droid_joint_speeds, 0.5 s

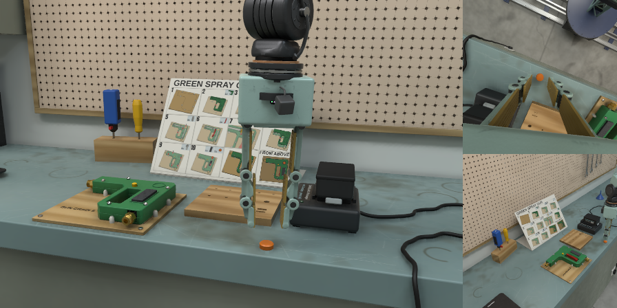R joints 25 42 119 2 20 -41, 633 -277 70, 0 2 -100, -24 97 2, 46. Torso joints 164. Camera -65 -394 349, 94 25 -24, 26 -97 1

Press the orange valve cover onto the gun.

[0.00, 0.01, 0.00, 0.00, -0.02, -0.03, 0.74, 0.000]
